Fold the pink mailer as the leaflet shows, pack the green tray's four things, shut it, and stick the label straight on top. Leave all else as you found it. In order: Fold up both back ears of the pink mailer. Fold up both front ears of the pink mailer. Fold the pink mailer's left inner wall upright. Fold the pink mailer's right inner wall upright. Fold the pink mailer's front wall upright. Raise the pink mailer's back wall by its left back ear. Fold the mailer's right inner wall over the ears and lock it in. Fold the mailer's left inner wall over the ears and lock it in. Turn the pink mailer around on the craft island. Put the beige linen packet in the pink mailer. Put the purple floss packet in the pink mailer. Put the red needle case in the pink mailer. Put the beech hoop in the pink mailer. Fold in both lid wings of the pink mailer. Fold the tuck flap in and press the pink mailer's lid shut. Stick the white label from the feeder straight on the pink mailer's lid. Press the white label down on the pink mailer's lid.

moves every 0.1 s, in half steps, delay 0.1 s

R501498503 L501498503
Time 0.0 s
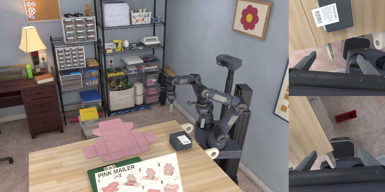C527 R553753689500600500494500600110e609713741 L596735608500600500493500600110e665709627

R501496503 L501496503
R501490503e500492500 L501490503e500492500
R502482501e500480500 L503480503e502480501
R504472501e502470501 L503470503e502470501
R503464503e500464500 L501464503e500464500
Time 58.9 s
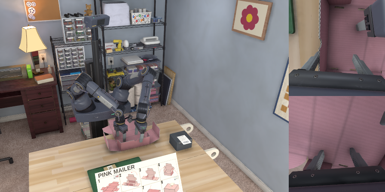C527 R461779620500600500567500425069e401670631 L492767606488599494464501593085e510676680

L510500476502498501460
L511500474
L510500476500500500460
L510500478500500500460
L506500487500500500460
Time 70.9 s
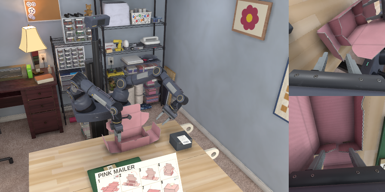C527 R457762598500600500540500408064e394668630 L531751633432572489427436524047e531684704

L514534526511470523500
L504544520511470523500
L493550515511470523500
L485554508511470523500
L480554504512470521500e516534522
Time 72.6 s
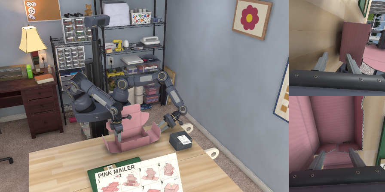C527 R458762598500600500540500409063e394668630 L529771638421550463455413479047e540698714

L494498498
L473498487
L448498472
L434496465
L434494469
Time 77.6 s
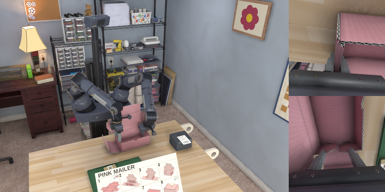C527 R458762598500600500540500408063e394668630 L501773627480588543409500458011e502682670

L497498501500500500504
R497498501500500500500
hold
hold
hold
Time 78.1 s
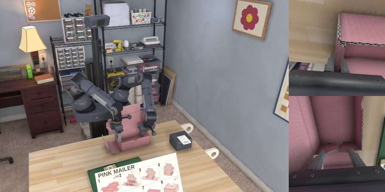C527 R458762598500600500540500408063e394668630 L501773627480588543409500458010e502682670

R499500502
R499500502500500500503 L497504501
L497512501
L497518501
L497526501
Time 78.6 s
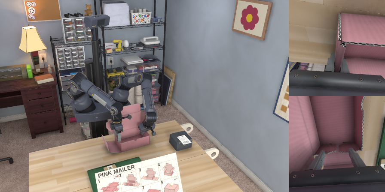C527 R458762598500600500540500408063e394668630 L501773627480588543409500458010e502682669

L497532501
L497534501
L497536503
hold
hold
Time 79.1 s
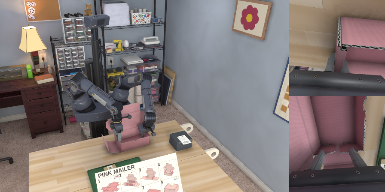C527 R458762598500600500540500408067e395668630 L502776626482591539409500458010e502682669

L495524509511500506500
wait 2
R496484499500502500482 L494520506509500505490
R494464498 L496516505505500504500
R496446501 L497512503504500501500
R497446501 L497508501502500501500
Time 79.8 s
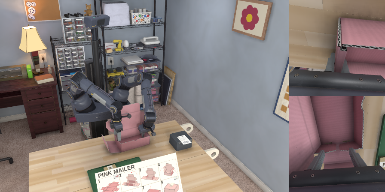C527 R457758598500600500539500408066e394667631 L502776626483591538409500458009e502682670

R486460497507508498500
R473480493515518494500
R461492485520526492500
R455494483522528492500
R453492482524530491500
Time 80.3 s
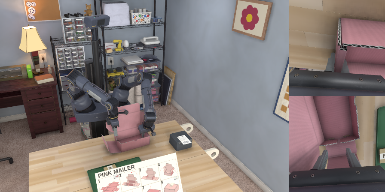C527 R452750596504600508529506405048e387664630 L502776626483591537409500458009e502681670

R453490482524532491500
R453492482526532492500
R455492483524530491500
R456492481524530491500
R456492481524532491500
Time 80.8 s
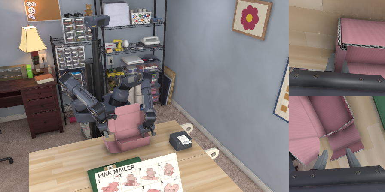C527 R441748592517595526504526404048e376667626 L502776626483591537410500457009e502681670

R459498484524530491500
R460502487524530491500
R463506490524532491500
R467510491524532491500
R471516492524530491500
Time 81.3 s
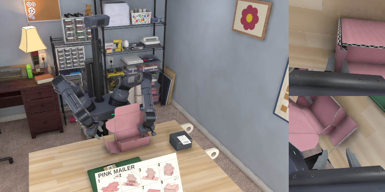C527 R430748588534586539481547414048e365670623 L502776626483592536410500457009e502681670

R474524495524530491500
R479532499524530491500
R480540504524532491500
R485542506524530491500
R487542506524530491500
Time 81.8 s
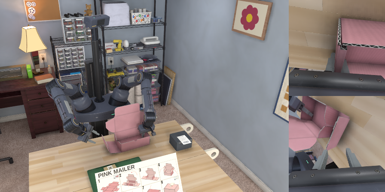C527 R423756587553573544464566434048e356676620 L502776626483592536410500457009e502681670

R491546508524532491500
R493544508522530492500
R502544513524530491500
R514538515524530491500
R524528517522528492500
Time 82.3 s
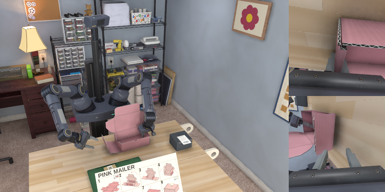C527 R422767588570558541455581461048e348685617 L502776626483592536410500457009e502681670

R527514515516524495500
R520504511509514497500
hold
hold
hold
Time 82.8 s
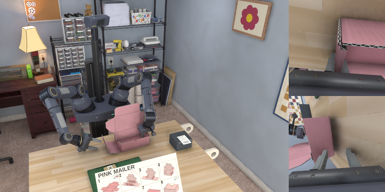C527 R426771591579550536454587480048e345689616 L502777626483592536410500457009e502681670

hold
hold
R503498503
hold
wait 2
R532500513500498500500
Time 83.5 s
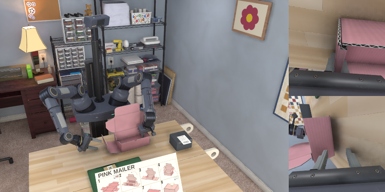C527 R427771591579550536454587480048e345688617 L502777625483592536410500457009e502681670

R562500523500496500500
R576498532
R566496531500498500500
R555484531502496501500
R541472529503492503500
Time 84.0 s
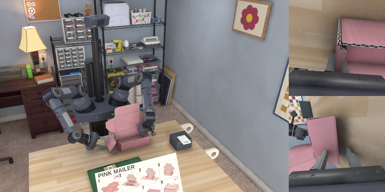C527 R440771596578550537455587479048e352689615 L502776625483592536410500457009e502681670

R526472523504488508500
R513480519504484514500
R508484515503484516500
R506486515503484516500
R511486512504482520500
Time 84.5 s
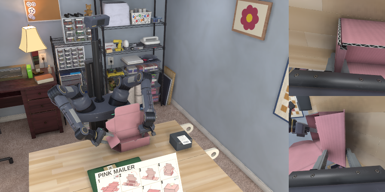C527 R446765601569554547450584477049e361684615 L502776626483592536409500458009e502681670

R517488512504480527500
R523488514503480528500
R523488514503482528500
R520492511504484527500
R520494511502486526500
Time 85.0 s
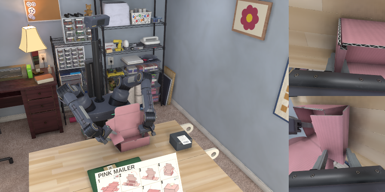C527 R450762603547566559437572470049e376682617 L502776626484592536409500458009e502681670

R520496511501488528500
R519496513499490529500
R519498513494494530500
R519500513487498533500
R518504510482500534500
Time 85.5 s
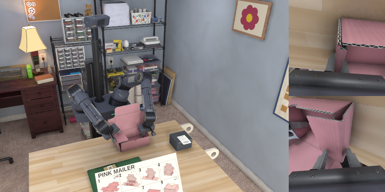C527 R455761605523575563424554464049e391683619 L502776626483592536409500458009e502681670

R514506509482500536500
R507510504482500536500
R505512504482500536500
R503516505482500536500
R503520505483500532500
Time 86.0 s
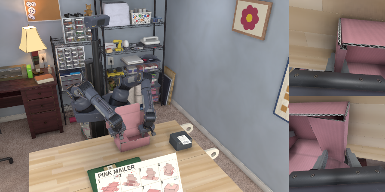C527 R458763607496587550411520458049e406682626 L502776626483592536409500458009e502681670

R503526505488500523500
R501528503494500511500
R499530502499500504500
R499528502
R499520502
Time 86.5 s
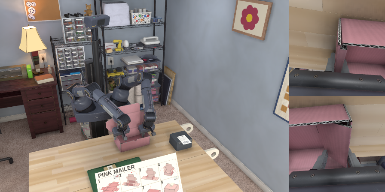C527 R458768607479588542410499457049e415687630 L502777626484592536409500458009e502681670

hold
hold
hold
R494502500501500498490
R489504496501500498490
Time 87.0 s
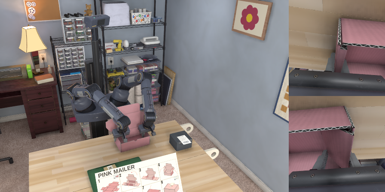C527 R458771607479588542410499457049e415688629 L502777626483592536409500458009e502681670

R485506495500500500490
R484504492
R482504492
R484502492
R489502496
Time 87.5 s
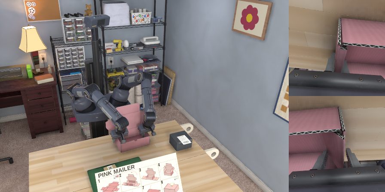C527 R455772605480588543410500457049e414688628 L502777626483592536410500457009e502681670

R492500497500500500467
hold
hold
hold
hold
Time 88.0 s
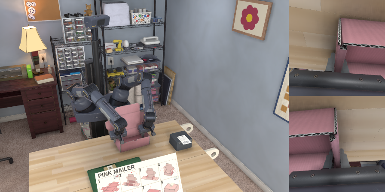C527 R454773605480588543410501457013e413687628 L501776625483592536409500458009e502681670

hold
hold
hold
hold
hold
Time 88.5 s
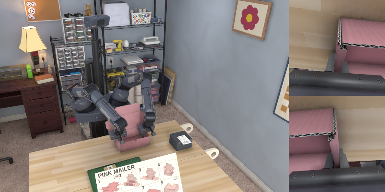C527 R453773605480588543410500457011e413687628 L501777625483592536409500458009e502681670

hold
hold
hold
R503506503
R503514503
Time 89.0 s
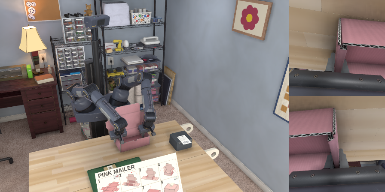C527 R453773605480588543410500457010e413687628 L501777625483592536409500458009e502681670

R503520503
R505528504
R505534504
R505536504
R506534506
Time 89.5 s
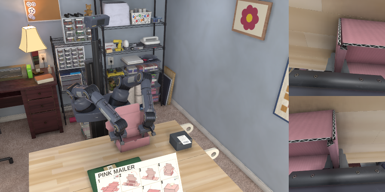C527 R453775604480589542410499457010e413689628 L502777625483592536409500458009e502681670

hold
R503524509
hold
hold
hold
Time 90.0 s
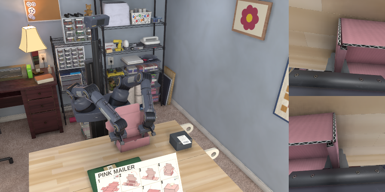C527 R454776604481590539410499457010e413688628 L502777625483592536409500458009e502682670

R502510507506500502518 L498506506504502501500
R503500505502500501500 L497504503502500501500
R503496505502500501500
R503492505 L497502501500500500500
R504472495
